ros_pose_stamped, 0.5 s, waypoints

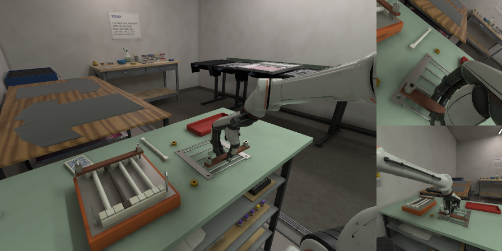R 474 -116 59, -1 -2 -100, 100 -3 -1, 19, tips 21 46 176, 34 85 178, 9 86 178, -14 61 79, -31 59 72. Base. Camera 57 355 468, 73 -53 -42, -60 -80 -2
pose: {position: {x: 0.4739, y: -0.1155, z: 0.0589}, orientation: {x: 0.718, y: 0.696, z: -0.010, w: 0.002}}
gripper: {position: 0.0187}
thumb: {thumb_x: 0.0211, thumb_y: 0.0455, thumb_z: 0.1760}
index: {index_x: 0.0336, index_y: 0.0851, index_z: 0.1783}
middle: {middle_x: 0.0090, middle_y: 0.0858, middle_z: 0.1776}
ring: {ring_x: -0.0140, ring_y: 0.0612, ring_z: 0.0794}
little: {little_x: -0.0309, little_y: 0.0590, little_z: 0.0723}
base: {forward: 0.0000, left: 0.0000, turn_left: 0.000}

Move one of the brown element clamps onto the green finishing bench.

pose: {position: {x: 0.4737, y: -0.1141, z: 0.0496}, orientation: {x: 0.718, y: 0.696, z: -0.010, w: 0.005}}
gripper: {position: 0.0036}
thumb: {thumb_x: 0.0241, thumb_y: 0.0635, thumb_z: 0.1710}
index: {index_x: 0.0319, index_y: 0.0743, index_z: 0.1755}
middle: {middle_x: 0.0081, middle_y: 0.0778, middle_z: 0.1746}
ring: {ring_x: -0.0142, ring_y: 0.0616, ring_z: 0.0790}
little: {little_x: -0.0301, little_y: 0.0586, little_z: 0.0731}
base: {forward: 0.0000, left: 0.0001, turn_left: 0.000}
